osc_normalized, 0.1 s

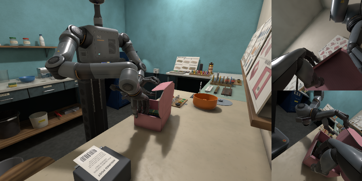R 552 -188 898, 0 1 -100, -11 99 1, 27, tips 17 25 124, 25 68 124, 6 68 125, -14 68 121. L 557 -36 993, 97 10 -22, -21 -2 -98, 50, tips 17 -13 123, 27 -80 125, 6 -79 125, -16 -81 121. Base. Camera 902 -670 1204, -58 76 -30, 80 61 -1

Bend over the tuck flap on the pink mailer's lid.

[0.000, 0.000, 0.000, 0.000, 0.000, 0.000, 0.45, 0.000, 0.000, 0.000, 0.000, 0.000, 0.000, 0.000, 0.000, 0.000, 0.000, 0.000, 0.000, -0.098, 0.044, 0.051, -0.017, 0.076, 0.006, -0.05, 0.000, 0.000, 0.000, 0.000, 0.000, 0.000, 0.000, 0.000, 0.000, 0.000, 0.000, 0.000, 0.000, 0.000, 0.000]
